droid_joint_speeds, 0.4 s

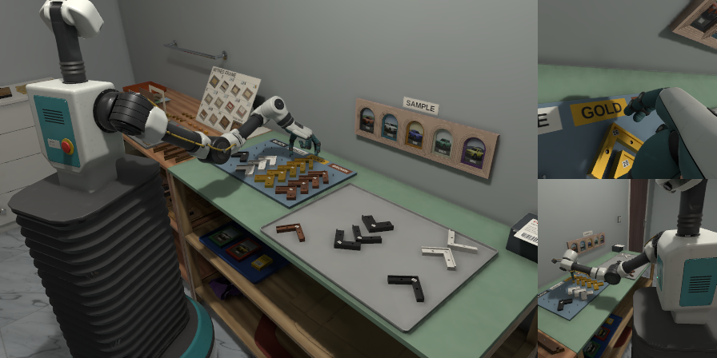R joints 51 13 56 -24 -83 60, 628 -448 61, 1 -2 -100, 36 -93 2, 83, tips 15 -2 124, 24 96 125, 6 96 125, -10 40 66, -21 39 59. Torso joints 268. Base. Camera -749 -1043 754, 77 43 -47, 45 -89 -6

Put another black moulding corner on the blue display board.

[-0.17, 0.26, 0.20, 0.11, -0.27, 0.31, 0.13, 0.000, 0.000, 0.000, 0.000, 0.000, 0.000, 0.000, 0.000, 0.000, 0.000, 0.000, 0.000, 0.000, 0.000, 0.000, 0.000, 0.000, 0.000, 0.000]
